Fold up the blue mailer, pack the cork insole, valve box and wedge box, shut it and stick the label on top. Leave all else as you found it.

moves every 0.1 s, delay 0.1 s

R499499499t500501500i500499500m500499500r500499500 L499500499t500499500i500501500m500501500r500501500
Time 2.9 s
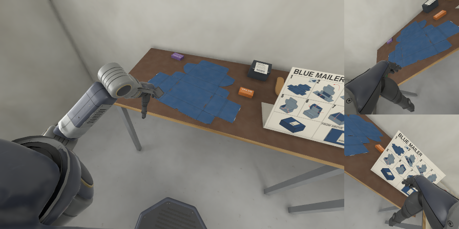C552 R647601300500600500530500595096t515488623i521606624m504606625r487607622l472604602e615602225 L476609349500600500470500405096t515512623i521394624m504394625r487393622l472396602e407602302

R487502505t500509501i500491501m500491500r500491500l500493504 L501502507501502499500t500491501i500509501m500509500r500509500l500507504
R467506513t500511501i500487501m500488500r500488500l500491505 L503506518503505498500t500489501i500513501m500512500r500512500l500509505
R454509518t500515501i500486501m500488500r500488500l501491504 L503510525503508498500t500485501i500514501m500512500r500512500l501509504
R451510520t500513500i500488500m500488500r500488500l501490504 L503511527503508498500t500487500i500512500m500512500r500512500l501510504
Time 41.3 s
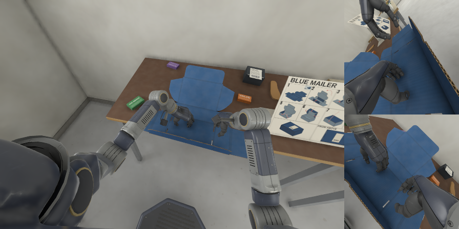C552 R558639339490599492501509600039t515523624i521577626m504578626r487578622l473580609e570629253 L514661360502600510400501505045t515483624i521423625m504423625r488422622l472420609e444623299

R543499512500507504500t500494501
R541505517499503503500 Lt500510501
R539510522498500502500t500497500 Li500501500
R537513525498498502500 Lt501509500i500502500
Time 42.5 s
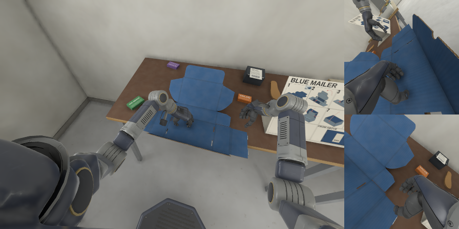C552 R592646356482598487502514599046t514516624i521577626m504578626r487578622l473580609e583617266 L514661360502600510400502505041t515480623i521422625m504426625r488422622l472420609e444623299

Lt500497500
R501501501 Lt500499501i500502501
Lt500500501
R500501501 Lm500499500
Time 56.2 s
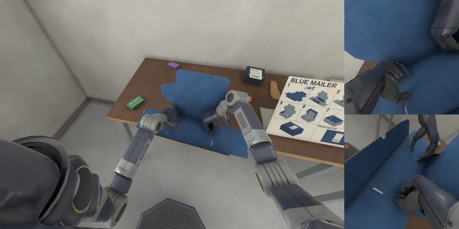C552 R552660351527596489409529530000t519538624i520551624m506549625r488544619l474548609e576611279 L503658364519597518468523408045t515483624i521425625m504423626r488422622l472420609e449634265

L479502495493498498500i500498500
L465502494489497498500
L462501498489498498500
L460497501494500501500
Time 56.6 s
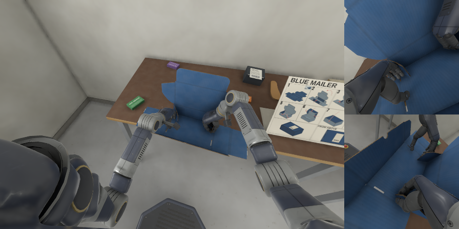C552 R552661351527596488409529530000t519538623i520551624m506549625r488544619l473549609e576611278 L497659363520597513469519407045t515483624i521424625m504423626r488422622l472420609e449635264

L458494501499502505500
L457495494503504507500
L458497486507505506500
L461501479508507504500
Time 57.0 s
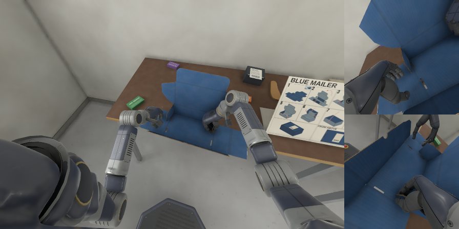C552 R552661351527596488409529530000t519538623i520551624m506549624r488544619l473549609e576611278 L479657362515598510466514407045t515483624i521423625m504423626r488422622l472420609e450635262

L465505474508509502500
L470511470506511498500
L475516468505512494500
L478520467504512491500e519497493
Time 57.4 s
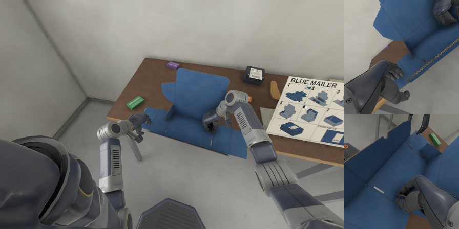C552 R552661351527596488409529530000t519538623i520551624m506549625r488544619l473549609e576611279 L462659349518596520453526416045t515483624i521423625m504423626r488422622l472420609e460633247

L479520466503512490500
L480520466503513490500
L482519469503512490500
L489512481502507494500
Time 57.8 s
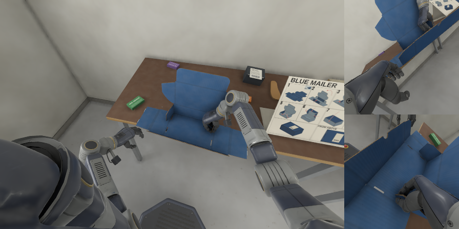C552 R552661351527596488409529530000t519538623i520551624m506549625r488544619l473549609e576611279 L454666336533592521444537426045t515483624i521423625m504423626r488422622l472420609e464633248

L497505494500503498500
hold
hold
hold
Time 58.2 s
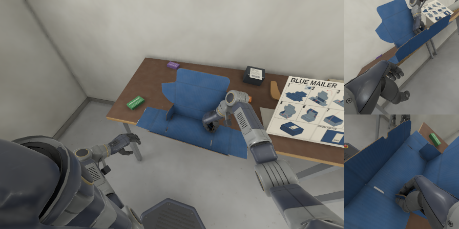C552 R552661351527596488409529530000t519538623i520551624m506549625r488544619l473549609e576611279 L451669331540589520442542430045t515483624i521423625m504423626r488422622l472420609e464633249

hold
L500500502
hold
L500500501
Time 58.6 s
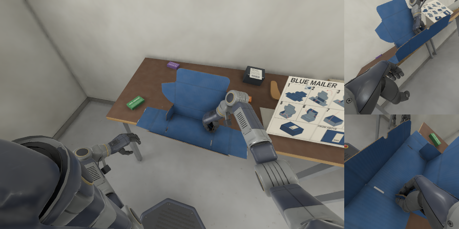C552 R552661351527596488409529530000t519538623i520551624m506549625r488544619l473549609e576611278 L451669331540589520442542430045t515483624i521423625m504423626r488422622l472420609e464633250

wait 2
R502514498 L517498505500502501500t500508500i500492500m500492500r500492500l500492500
R502516498 L531494510500504502500t500517500i500483500m500483500r500484500l500485498
L530489517500505505500t500524500i500477500m500478500r500478500l500480494
L522485525499506509500t500522499i500479499m500478500r500479500l500485494
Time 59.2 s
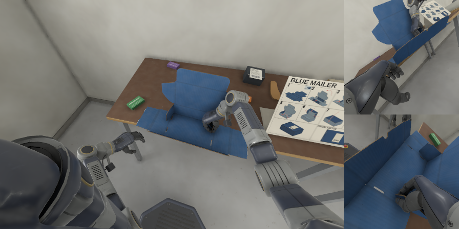C552 R552661352526596489409529530000t519538624i520551624m506549624r488544619l473549609e576611279 L459667334539590518438540432068t515494625i521411626m504411626r487411622l472409608e463633248

L518482530499508512500m500486499l500490495
L517482530500509513500m500491499
L520483526500511513500m500495499
L522484522499512511500m500497499
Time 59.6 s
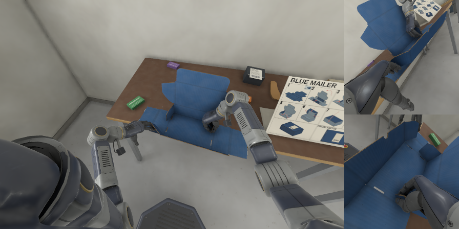C552 R552661352526596489409529530000t519538624i520550624m506549624r488544619l473549609e576611279 L466660346524596514424527441096t515511623i521395624m504394625r487394622l472396602e454635257

L523487517498514509500
L522491512496516508500
L522494507496516507500m500501500
L523497503497516506500i500498499
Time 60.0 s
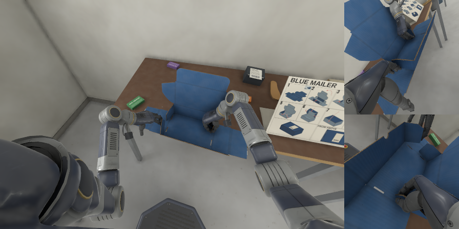C552 R552661352526596489409529530000t519538624i520550624m506549624r488544619l473549609e576611279 L476654351512599506410514459096t515512623i521396625m504391625r487394622l472396602e446634272

L522500500498517505500i500497499m500502501
L519502497499517504500
L515504495499517502500i501497499
L512505495500518501500i501498499e493495513
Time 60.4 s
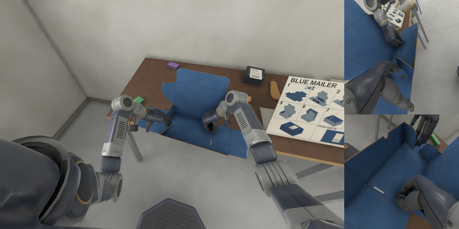C552 R552661352526596489409529530000t519538624i520550624m506549624r488544619l473549609e576611279 L484654350506600501402506483096t515512623i520394624m504393625r487394622l472396602e444632280

L510507494500518500500
L506507494500515500500
L499501501500499500500i501499500
L491494510500481499500
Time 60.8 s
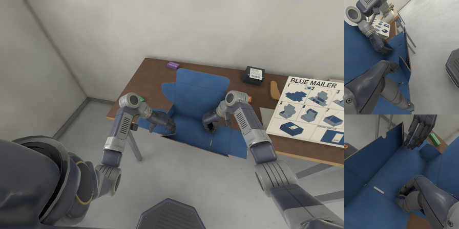C552 R552661352526596489409529530000t519538624i520550624m506549624r488544619l473549609e576611279 L487657347505600500400505505096t515512623i521393623m504394626r487394622l472396602e442631282

L483494511500473497500i501501500
L476497509501472495500i501502500
L471502506503475491500i500502500
L467507503506478487500
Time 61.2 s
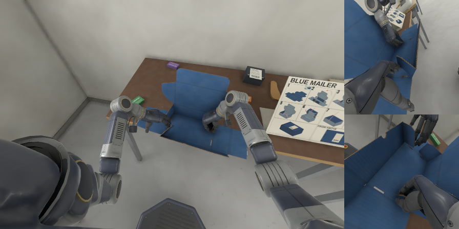C552 R552661352526596489409529530000t519538624i520550624m506549624r488544619l473549609e576611279 L480654351509599504405510471096t515512623i522394624m504394626r487394622l472396602e444633275

L465512502509481484500i499500501
L465514501511484481500
L465516498513486481500
L466518495515486482500
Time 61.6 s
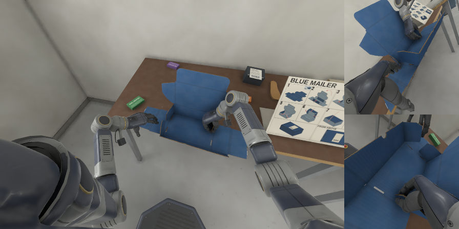C552 R552661352526596489409529530000t519538624i520550624m506549624r488544619l473549609e576611279 L464659352533591524426541447096t515512623i521394624m504394626r487394622l472396602e454635258

L468519490515485483500
L471522485515485484500
L478529486515487485500
L486536491515491487500
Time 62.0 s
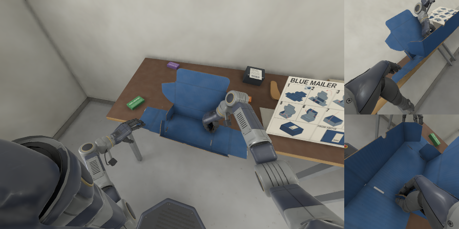C552 R552661352526596489409529530000t519538624i520550624m506549624r488544619l473549609e576611279 L450667348546571553453570447096t515512623i521394624m504394626r487394622l472396602e460634254

L495538502513495490500
L503536513509498493500
L508526521505500496500
L510513524
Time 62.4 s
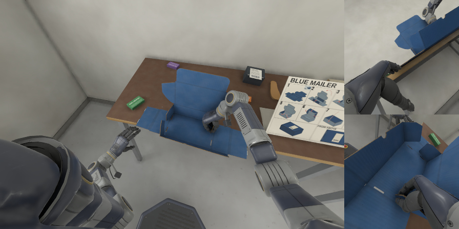C552 R552661352526596489409529530000t519538624i520550624m506549624r488544619l473549609e576611279 L449681350551553567468585458096t515512623i521394624m504394626r487394622l472396602e451635262

L507505517
hold
Lr498497499
Lr497497499
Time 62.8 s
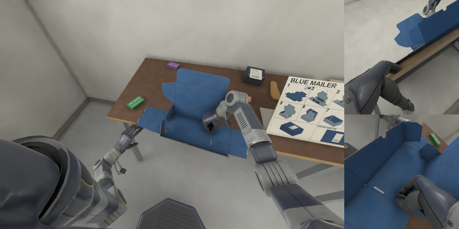C551 R553661352526596489409529530000t519538624i520550624m506549624r488544619l473549609e576611279 L451682355552551569469586460096t515512623i521394624m504394626r490396622l472396602e450635264

L503503504r497496499
Lr496496500
Lr496495500
hold
Lr495495499
L502498505496503501500r495494499
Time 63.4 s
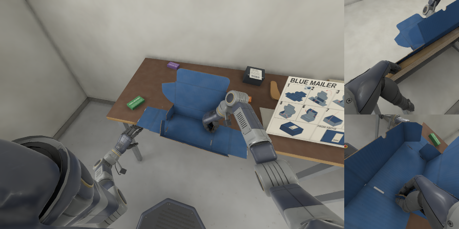C551 R552661352526596489409529530000t519538624i520550624m506549624r488544619l473549609e576611279 L451683355551551569469586460096t515512623i521394624m504394626r489395622l472396602e450635264

L500488506494507501500
L498476507492511501500r495492498
L498465507490514500500r495487496
L500458507488516499500
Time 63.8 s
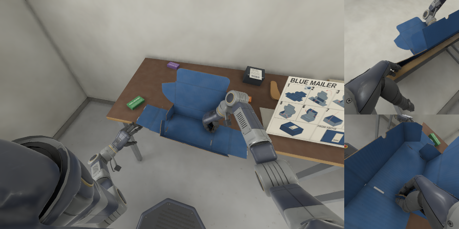C552 R552661352526596489409529530000t519538624i520550624m506549624r488544619l473549609e576611279 L450676355559555559464583457096t515512623i521394624m504394626r488406625l472396602e449635264

L505456506487516499500m500499499r495480495
R503516497 L512460500488515498500r501497499
L517465496490512495500r503503501
L522469494491508494500i501495498r503505502
